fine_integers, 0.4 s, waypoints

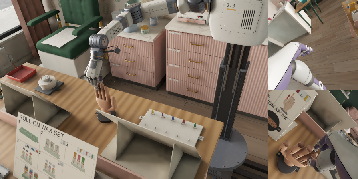R 585 -527 205, 0 -1 -100, 98 18 0, 4, tips 15 32 124, 16 59 125, 6 45 63, -10 43 56, -22 42 51. L 448 252 431, 0 0 -100, -94 -34 0, 96, tips 15 12 123, 21 -106 124, 4 -106 125, -13 -107 122, -28 -104 102. Base. Camera 1269 137 913, -65 -43 -62, -50 86 -8
58462,-52673,20455,20062,24028,-107,421,1500,3241,12375,1566,5870,12527,644,4455,6263,-995,4315,5561,-2198,4215,5096,44794,25157,43108,-25733,17996,-9,9600,1503,1197,12309,2111,-10564,12424,397,-10618,12530,-1256,-10691,12154,-2815,-10436,10222,0,0,0

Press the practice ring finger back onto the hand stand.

58410,-52776,18956,20127,24113,-252,0,1732,5018,11792,1867,4029,11804,637,4411,6294,-1006,4341,5537,-2161,4219,5110,44983,25005,43053,-25733,17997,25,9600,1501,1196,12309,2112,-10564,12424,397,-10617,12530,-1257,-10691,12154,-2817,-10436,10223,0,-8,0
